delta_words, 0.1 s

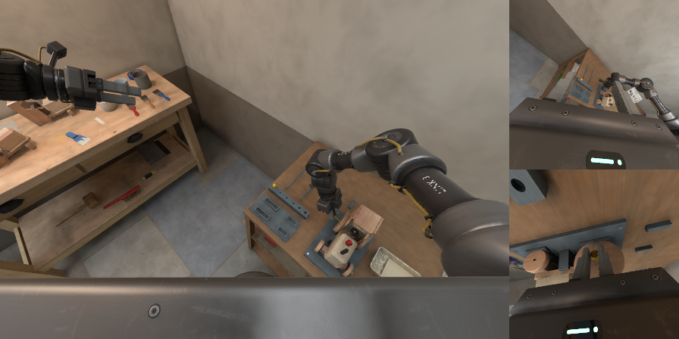R 339 773 301, 37 86 -35, 69 0 73, 14. L -317 288 434, 75 50 44, 66 -61 -43, 70. Base. Head 0 55. Camera 1622, 0 82 57, 100 0 0

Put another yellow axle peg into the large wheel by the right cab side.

R right 4 near 4 tipaway 0 close 7 L right 0 B500500500
